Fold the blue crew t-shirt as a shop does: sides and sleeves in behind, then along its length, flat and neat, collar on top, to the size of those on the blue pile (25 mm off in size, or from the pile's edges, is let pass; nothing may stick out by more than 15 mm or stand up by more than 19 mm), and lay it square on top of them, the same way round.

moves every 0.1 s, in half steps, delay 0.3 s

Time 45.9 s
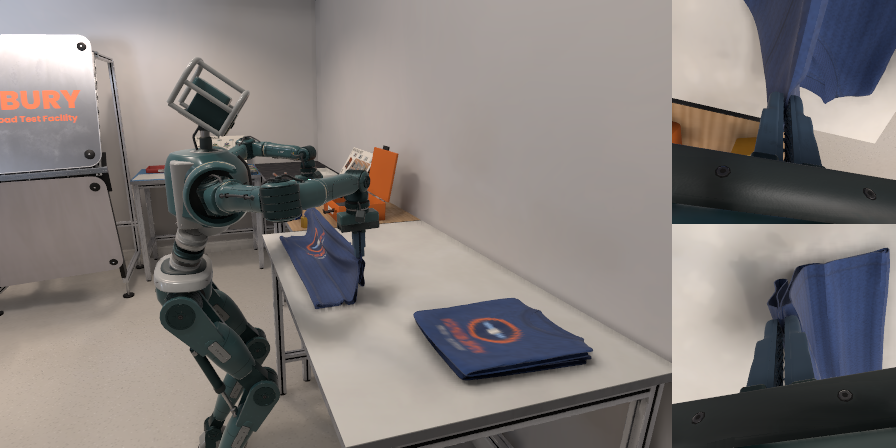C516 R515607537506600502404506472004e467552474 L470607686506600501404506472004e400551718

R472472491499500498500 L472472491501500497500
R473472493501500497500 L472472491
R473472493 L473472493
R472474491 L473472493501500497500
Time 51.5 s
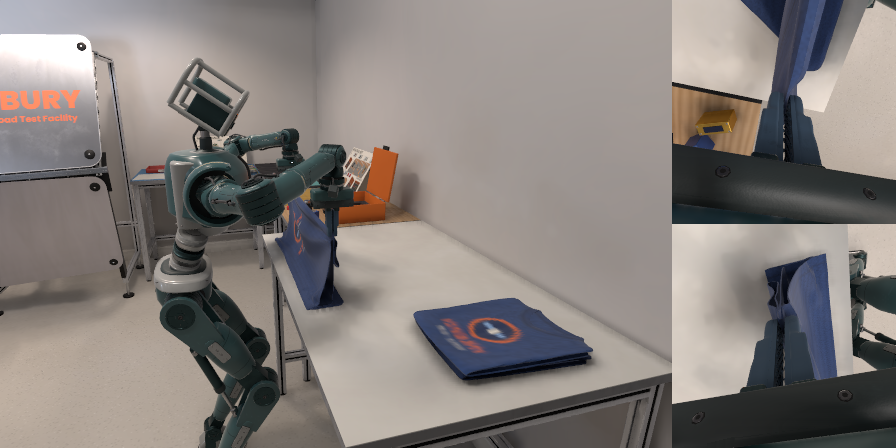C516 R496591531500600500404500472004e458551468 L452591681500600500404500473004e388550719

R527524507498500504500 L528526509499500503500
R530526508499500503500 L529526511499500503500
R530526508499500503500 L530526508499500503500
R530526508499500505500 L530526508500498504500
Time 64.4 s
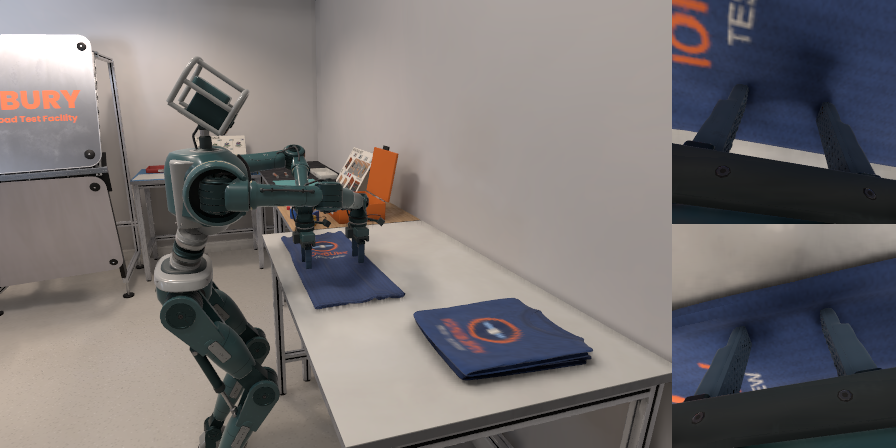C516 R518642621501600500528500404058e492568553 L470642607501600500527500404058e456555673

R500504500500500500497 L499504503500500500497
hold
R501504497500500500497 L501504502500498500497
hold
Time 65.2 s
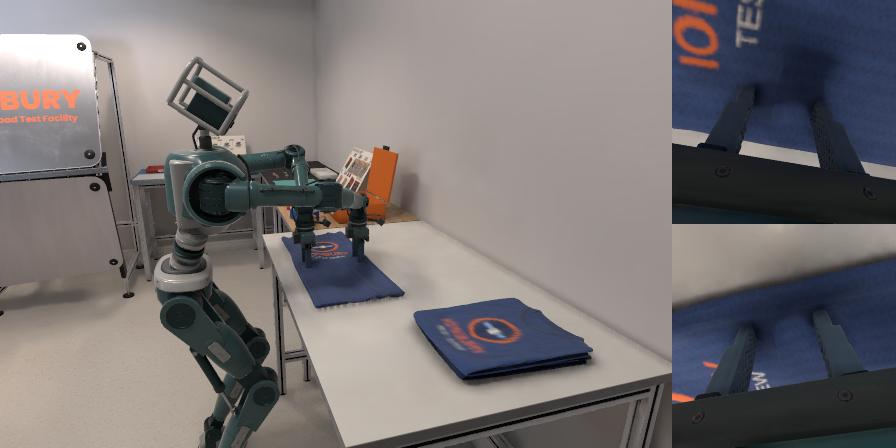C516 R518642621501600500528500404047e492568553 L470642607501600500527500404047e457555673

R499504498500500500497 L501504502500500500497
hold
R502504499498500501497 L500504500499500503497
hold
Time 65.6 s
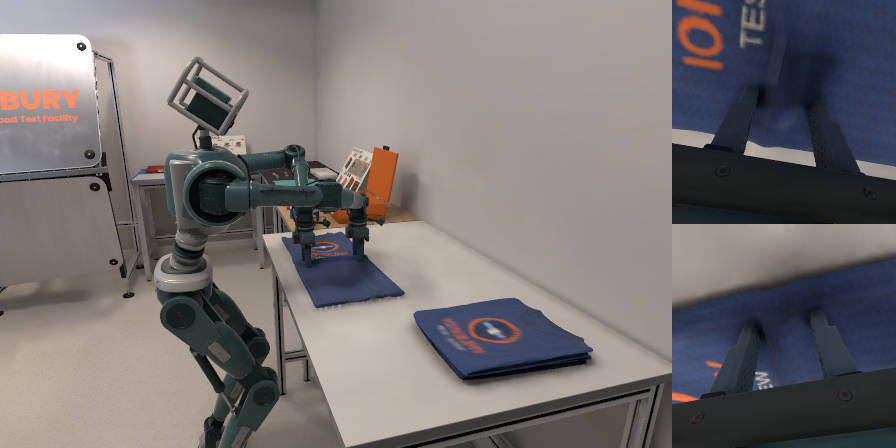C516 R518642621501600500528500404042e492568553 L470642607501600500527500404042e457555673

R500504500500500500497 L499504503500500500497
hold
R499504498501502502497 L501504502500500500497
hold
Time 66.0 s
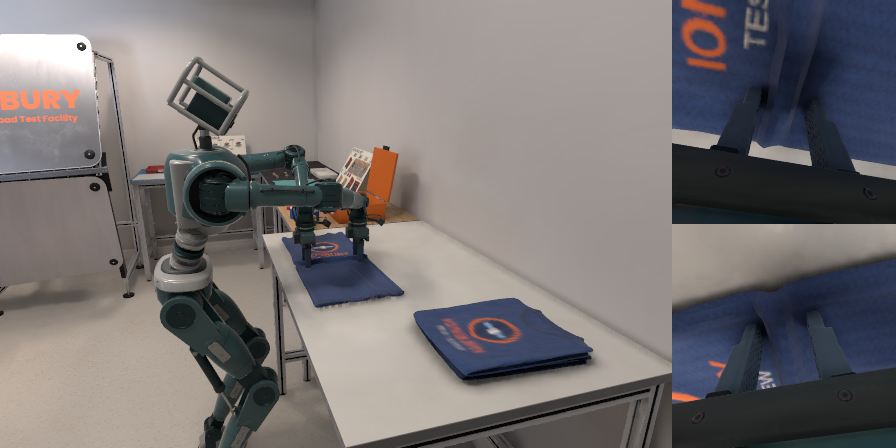C516 R518642621501600500528499404036e492568553 L470642607500600500527500404037e456555673

R502504499500500500497 L500504500501498502497
hold
R500504500500500500497 L498504501500500500497
hold
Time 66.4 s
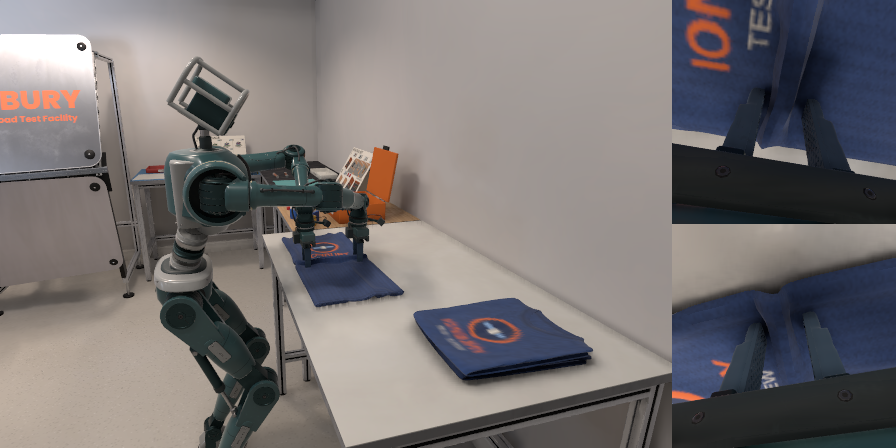C516 R518642621500600500527500404031e492568553 L470642607501600500527500404032e456555673

R500504500498500501497 L501504502500500500497
hold
R500504500500500500497 L501504502500500500497
hold
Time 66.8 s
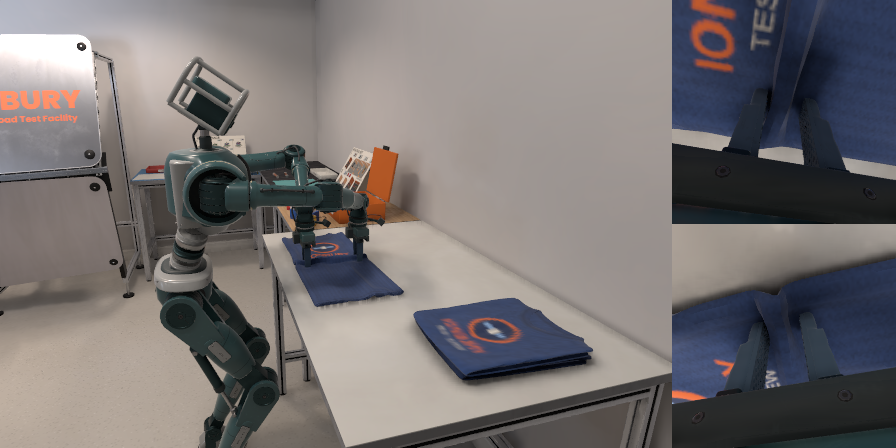C516 R518642621501600500528500404026e492568553 L470642607501600500527500404027e456555673

R501504497500500500497 L498504501501500502497
hold
R500504500500500500497 L500504500500500500497
R500504500
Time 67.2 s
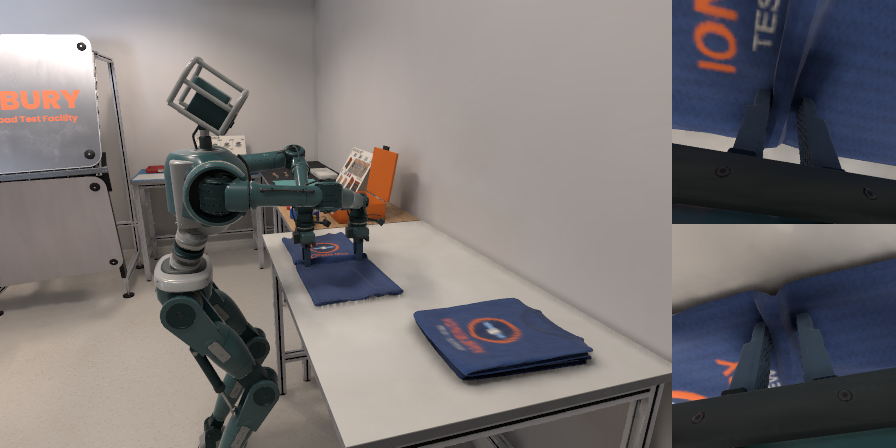C516 R518642621501600500528500404021e492568553 L470642607501600500527500404022e457555673

R500506500500500500497 L499504503500500500497
hold
R501506497498500501497 L501504502501500502497
hold
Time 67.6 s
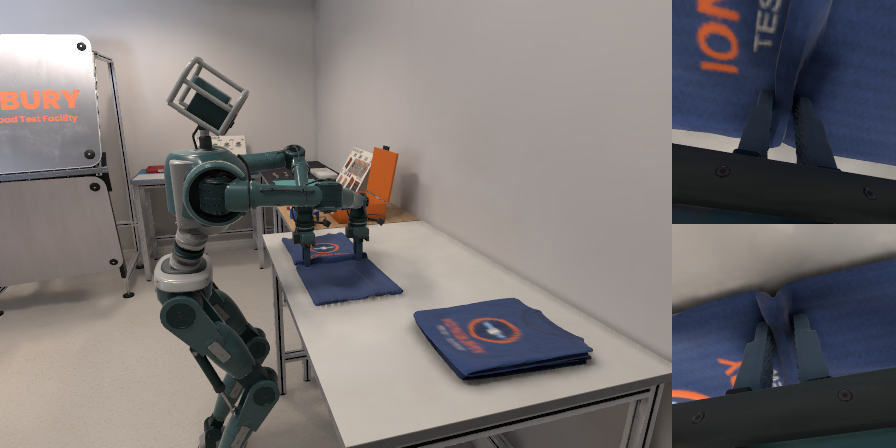C516 R518642621501600500528500404016e492568553 L470642607501600500527500404018e457555673

R500506500501500502497 L500504500500500500497
hold
R499504498500500500497 L499504503498498501497
hold
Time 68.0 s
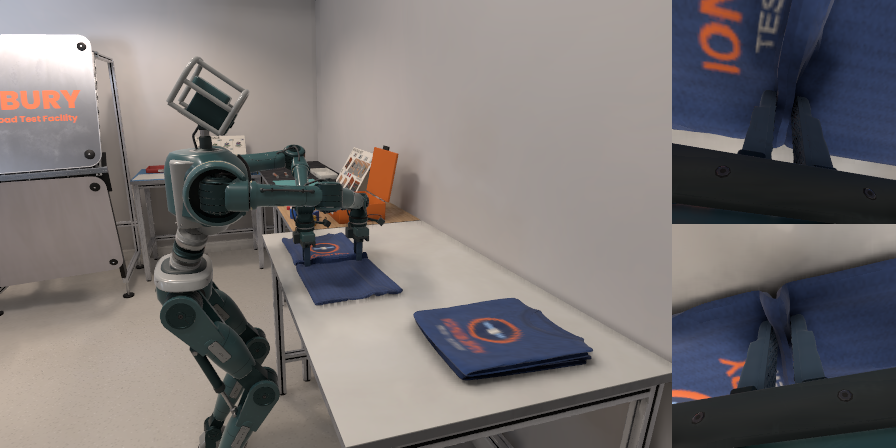C516 R518642621501600500528500404012e492568553 L470642607501600500527500404014e457555673

L498504501501500502500
hold
hold
hold
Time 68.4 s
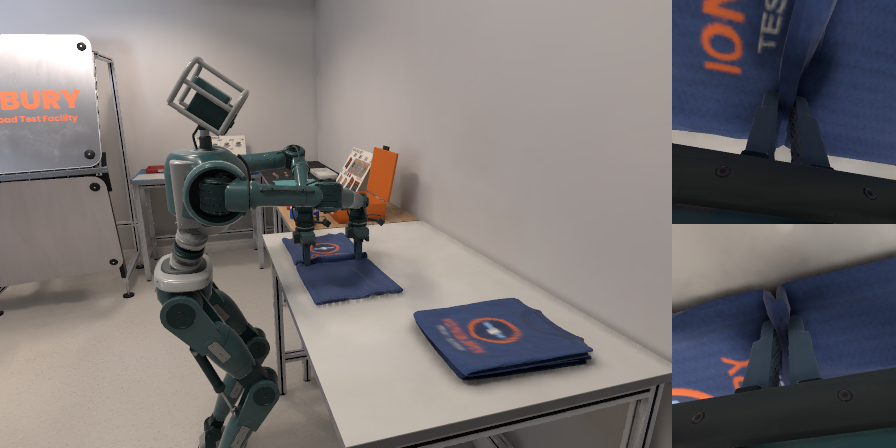C516 R518642621501600500528500404009e492568553 L470642607501600500527499404013e456555674

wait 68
R500504500500502500495 L500504500500500500494
R500504500500502500495 L500504500500500500494
R502504499498500501495 L498504501500500500495
hold
hold
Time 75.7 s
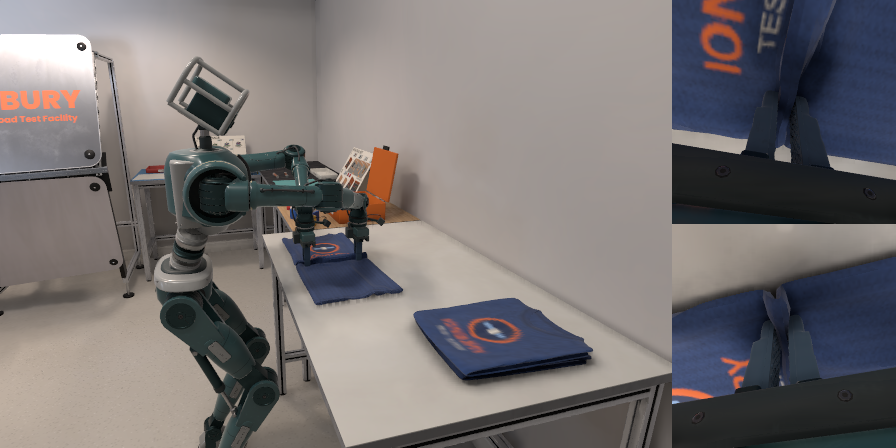C516 R518642621501600500527500404009e492568553 L470642607501600500527500404009e456555673

hold
R500502500 L498502501
R500498500 L498498501
R500492500 L498492501
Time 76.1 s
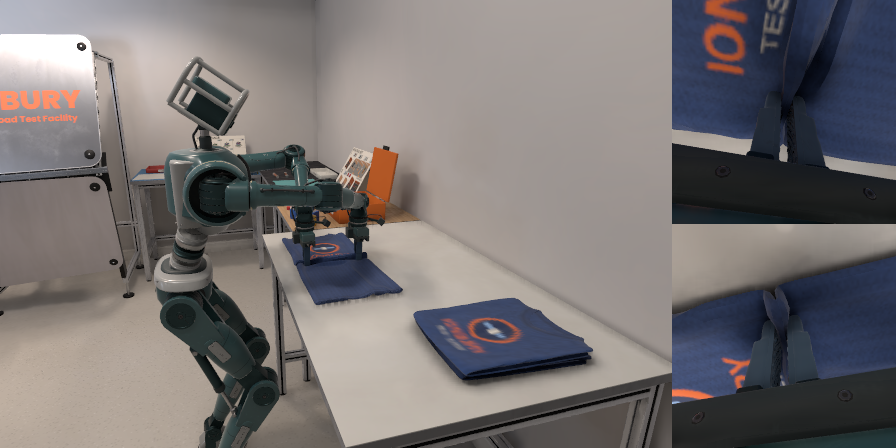C516 R519642621500600499528499404007e492568553 L470642607501600500527500404008e456555673

R502484499 L500486500
R502480499 L500480500
R500480500 L500478500
R500478500 L500478500
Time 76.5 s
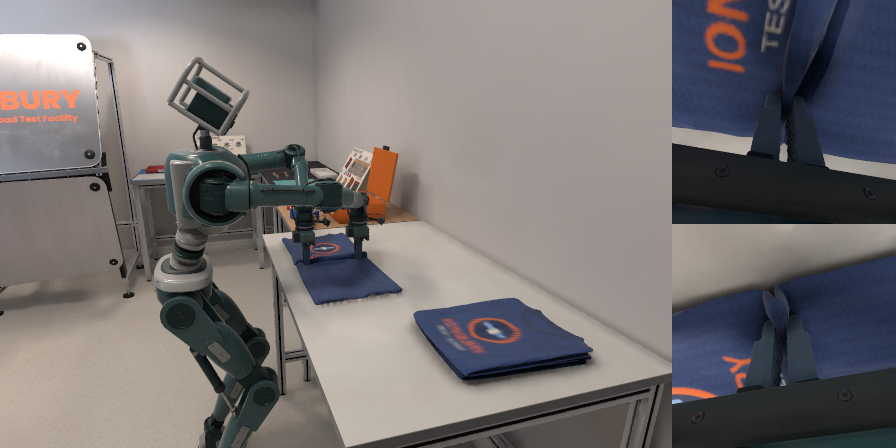C516 R518641621500600499528499404007e492568553 L470641607501600500527500404008e456555674

R500476500 L500478500
R500476500 L500476500
R500474500 L500474500
R500472500 L499472498
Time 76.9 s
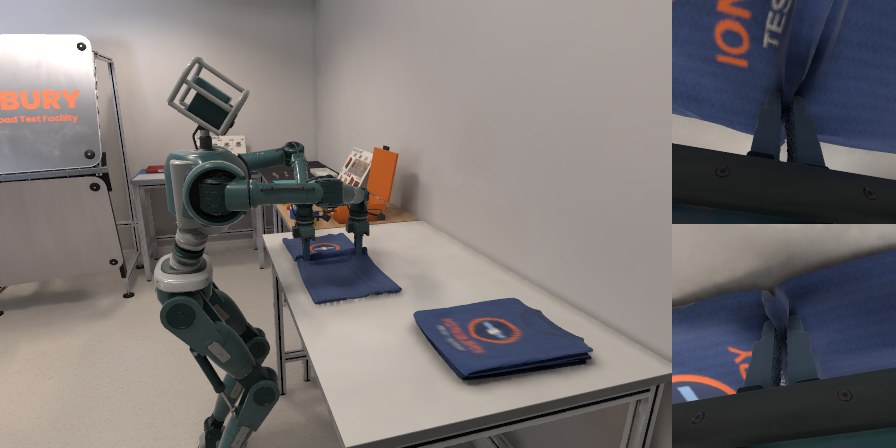C516 R519636621500600499527499404007e492565552 L470636607501600500527500404008e456552674

R501470502 L499470498
R503468501 L500468500
R502466499 L500468500
R500466500 L500464500
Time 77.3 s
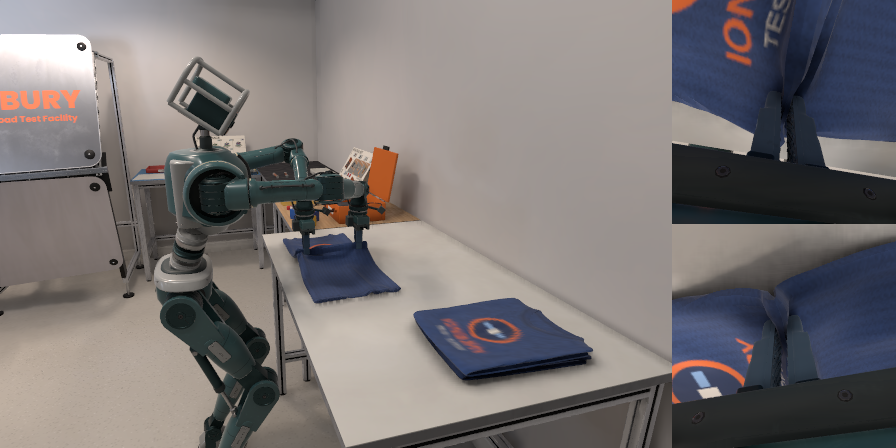C516 R518631621500600499528499404007e493562551 L470631607501600500527500404008e455549675

R500462500 L500462500
R500460500 L500460500499500503500
R500458500 L500460500
R500456500 L500456500
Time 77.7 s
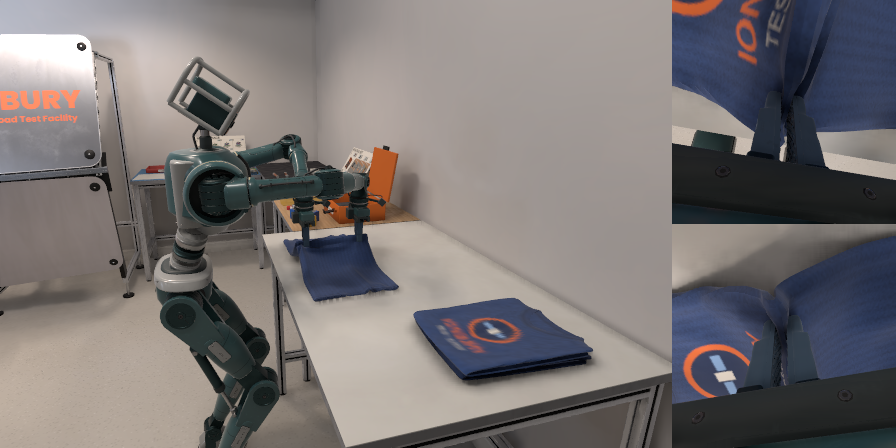C516 R519623621500600499527499404007e493558551 L470623607501600500527500404008e454545676

R500456500 L500454500
R502454499 L499452498e487470501
R502450499e495474499 L500452500
R500448500e494470501 L500448500
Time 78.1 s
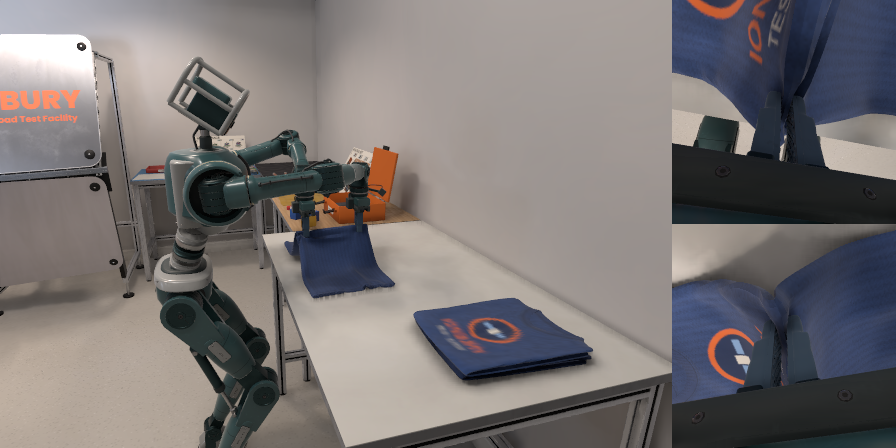C516 R519614621500600499527499404007e493554550 L470614607500600500527500404008e452541677

R499450503e493472500 L500450500
R500470500 L500470500
hold
hold
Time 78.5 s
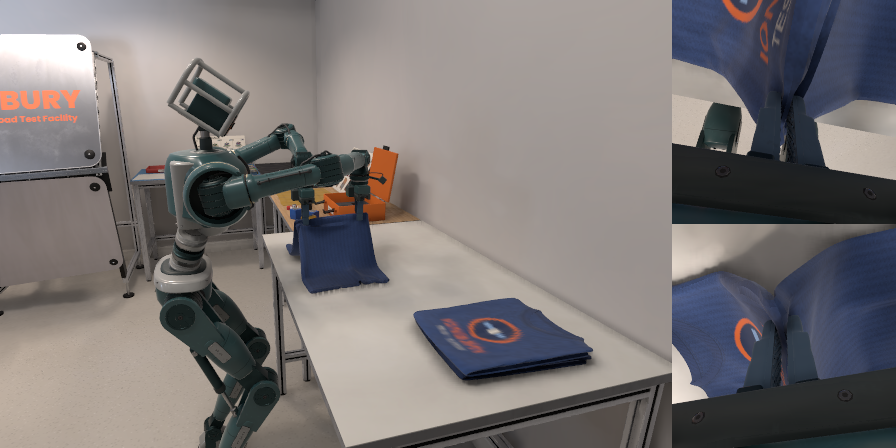C516 R519603621500600500528500404007e492548550 L470603607500600500527500404008e449535678

hold
hold
hold
hold
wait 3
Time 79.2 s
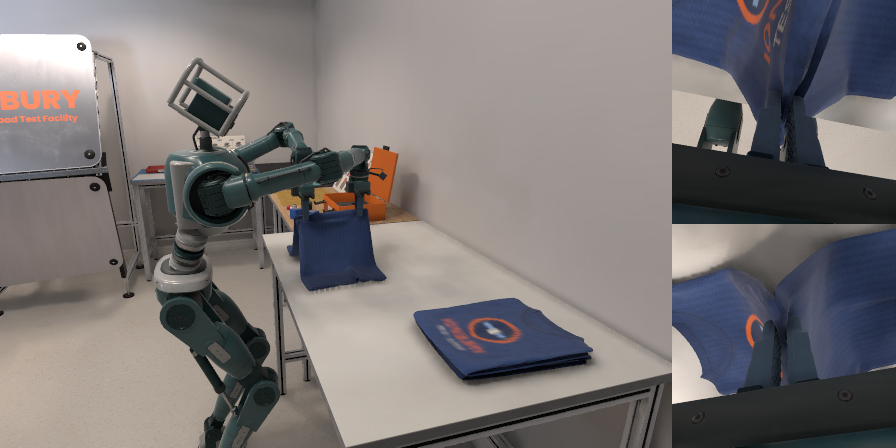C516 R519600621500600499527499404007e491546551 L470601607500600500527500404008e448533678

hold
R500494500 L499494498
R500482500e499482498 L499482498e500484500
R500468500e500466500 L500468500e500468500
R500456500e500456500 L500456500e499458503
R500448500e500454500 L500448500e497454502
R501450502e500456500 L500452500e498456501
R501454502e500456500 L500456500e498456501
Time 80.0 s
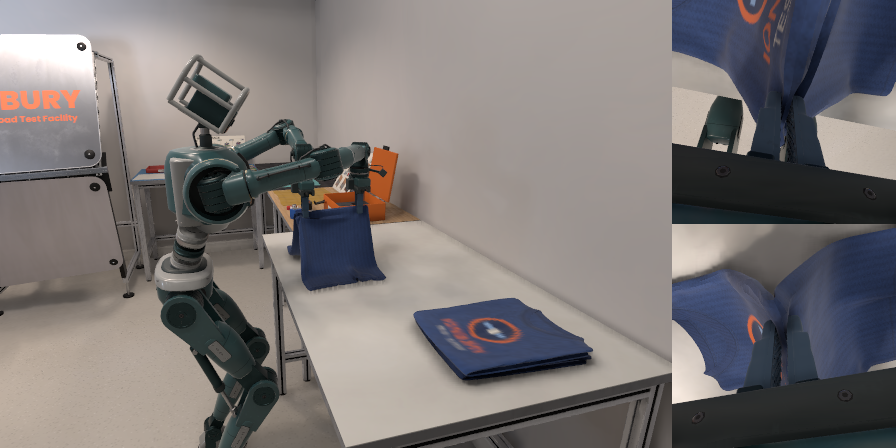C516 R519596621500600500527500404007e491543551 L470597607500600500527500404008e448530678

R500458500e499456498 L500458500e500458500
R500460500e501458497 L500458500e498460501
R500462500e501462497 L500460500e500460500
R500460500e501460497 L500460500e500458500
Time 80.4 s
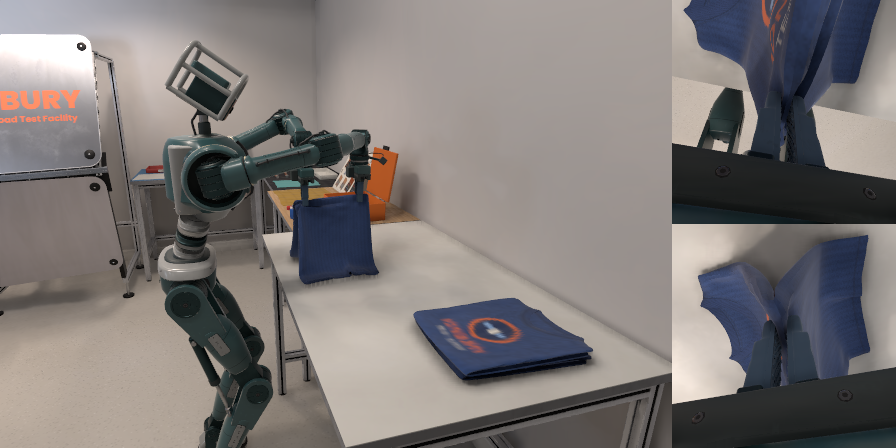C516 R519586621500600500527499404007e491533551 L470586607500600500527500404008e448520678

R500456500e499456498 L500458500e500458500
R500458500e499458498 L500460500e500460500
R500462500e500460500 L500460500e500460500
R500468500e502464499 L500468500e501462502
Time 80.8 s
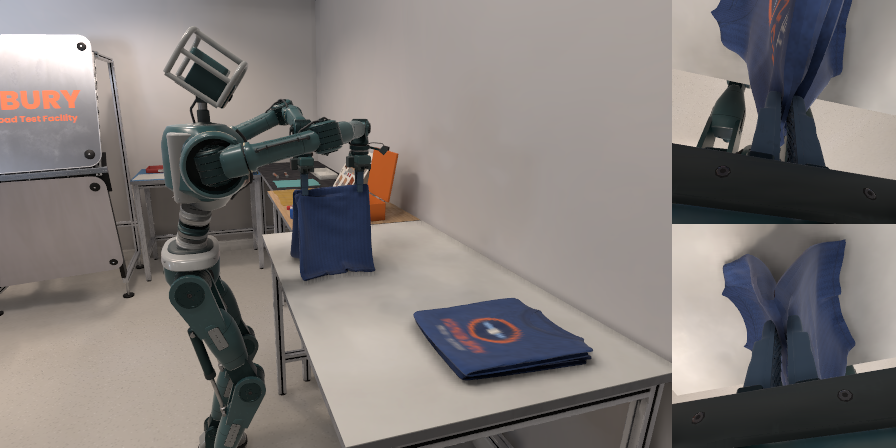C516 R519577621500600500527500404007e491524551 L470577607500600500527500404008e448511678

R500480500e502474499 L500482500e503474501
hold
hold
hold
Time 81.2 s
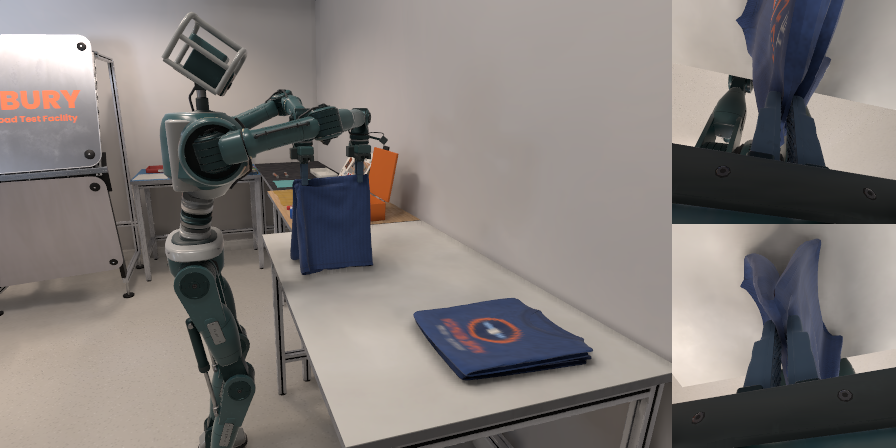C516 R519569621500600499527499404007e491515551 L470569607500600500527500404008e448502678

hold
hold
hold
L500498500
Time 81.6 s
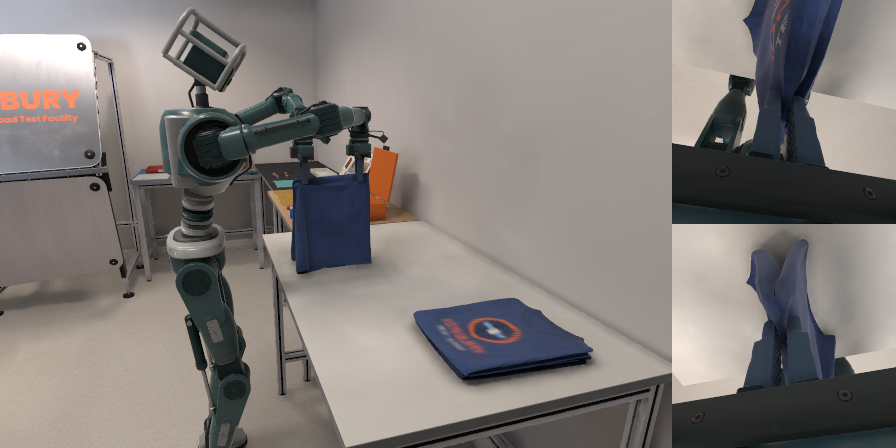C516 R519568621500600499527499404007e491514551 L470568607500600500527500404008e448501678

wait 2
R500494500 L497494499
R500488500 L497488499
R500482500 L500482500
R500476500 L500476500
R501472502 L500472500
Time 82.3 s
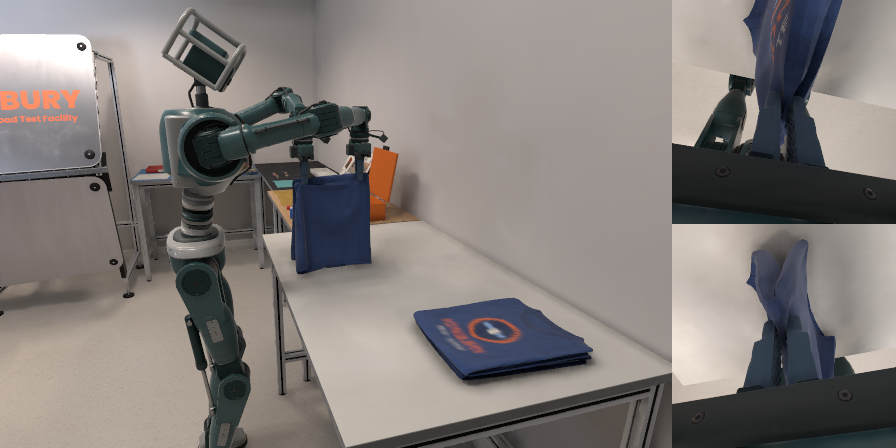C516 R519568621500600499527499404007e491514551 L470568607500600500527500404008e448501678

R501470502 L500470500
R500468500 L500470500
R500468500 L500468500
R500468500 L500468500
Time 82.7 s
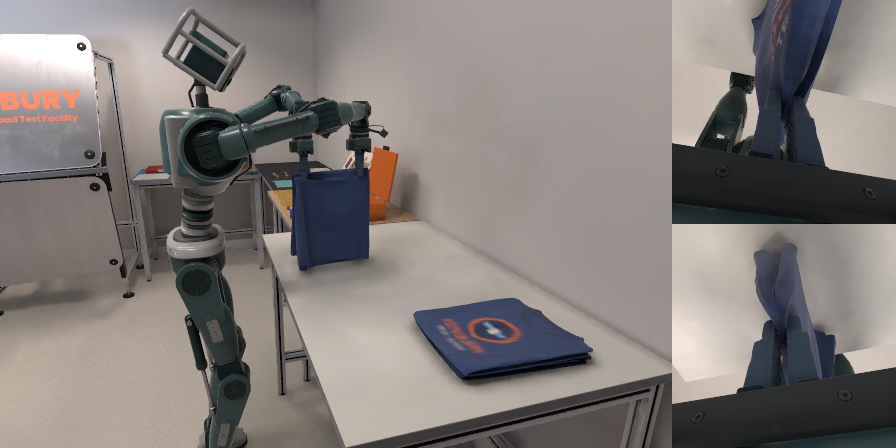C516 R519563621500600500527500404007e490511551 L470563607500600500527500404008e447499678

R500468500 L500468500
R500470500 L499470498500498500500
R500474500 L499474498
R500478500 L500478500
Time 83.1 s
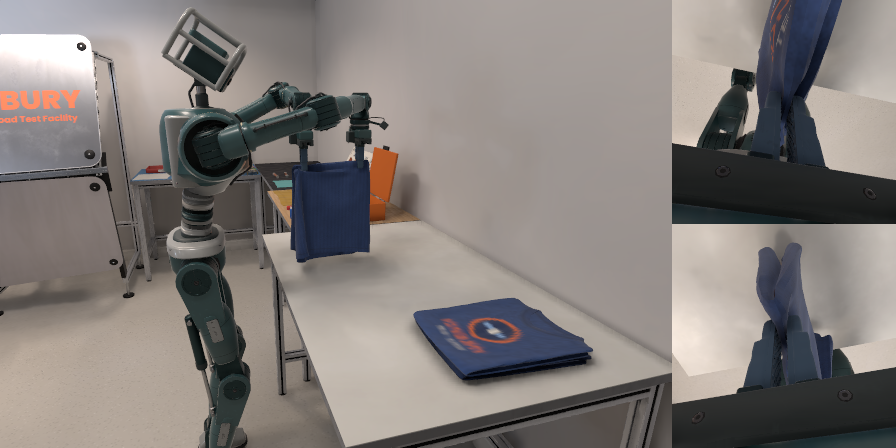C516 R519556621500600500527499404007e489508552 L470556607500600500527500404008e446496678

R500482500 L500482500
R500488500 L500488500
hold
hold
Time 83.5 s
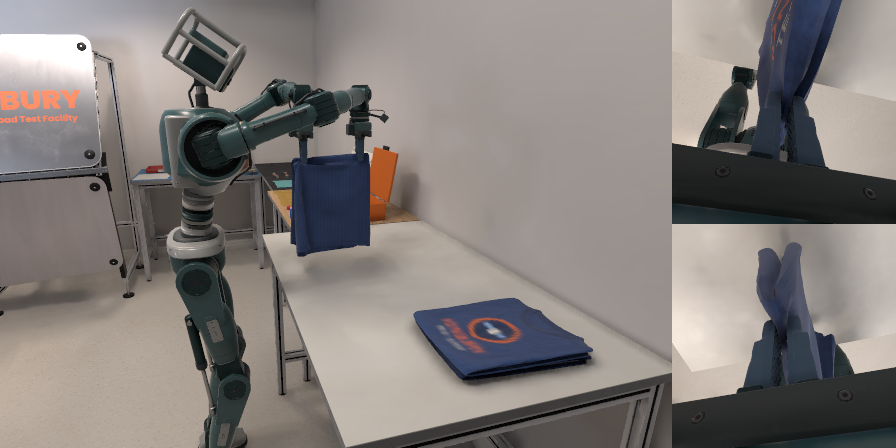C516 R519550621500600500527500404007e488506553 L470550607500600500528500404008e445494677

hold
hold
hold
hold
